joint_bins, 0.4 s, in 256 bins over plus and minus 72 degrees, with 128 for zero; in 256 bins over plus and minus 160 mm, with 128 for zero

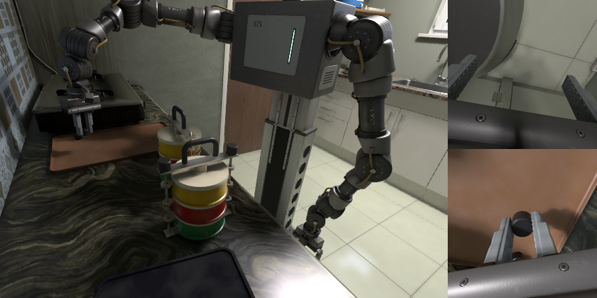R joints 101 33 -133 71 -53 18 -152, 633 -385 934, 8 2 -100, 97 25 8, 24. L joints -9 23 -73 51 8 -25 59, 72 275 423, 9 0 -100, 21 98 2, 110. Torso joints 793. Base. Camera 844 479 1287, -65 -60 -47, -70 71 6

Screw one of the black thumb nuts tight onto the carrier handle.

136 128 136 159 129 108 137 0 128 128 128 128 128 128 128 255 128 128 128 128
